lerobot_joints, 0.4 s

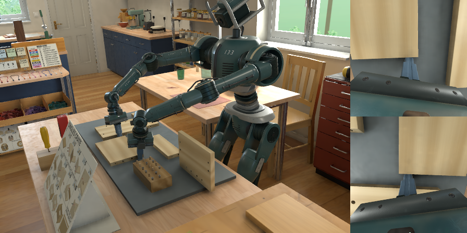R joints 84 32 -118 52 -57 59 -96, 583 -261 31, 0 26 -97, 97 25 7, 0. L joints 81 1 -115 39 -62 59 -75, 586 5 34, -1 -26 -97, -96 27 -7, 0. Torso joints 410. Base. Camera 1064 1236 737, -45 -82 -37, -87 50 -5
{"right_j1.pos": 83.9, "right_j2.pos": 31.6, "right_j3.pos": -118.4, "right_j4.pos": 51.6, "right_j5.pos": -56.5, "right_j6.pos": 58.9, "right_j7.pos": -95.9, "right_grip.pos": 0, "left_j1.pos": 80.7, "left_j2.pos": 0.5, "left_j3.pos": -114.9, "left_j4.pos": 39.0, "left_j5.pos": -62.0, "left_j6.pos": 58.9, "left_j7.pos": -74.9, "left_grip.pos": 0, "t1.pos": 409.6, "forward.pos": 0.0, "left.pos": 0.0, "turn_left.pos": 0.0}

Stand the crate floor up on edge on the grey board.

{"right_j1.pos": 84.0, "right_j2.pos": 30.6, "right_j3.pos": -118.3, "right_j4.pos": 52.3, "right_j5.pos": -56.8, "right_j6.pos": 58.5, "right_j7.pos": -94.4, "right_grip.pos": 0, "left_j1.pos": 80.1, "left_j2.pos": -2.0, "left_j3.pos": -114.7, "left_j4.pos": 36.3, "left_j5.pos": -62.0, "left_j6.pos": 59.2, "left_j7.pos": -74.7, "left_grip.pos": 0, "t1.pos": 409.6, "forward.pos": 0.0, "left.pos": 0.0, "turn_left.pos": 0.0}
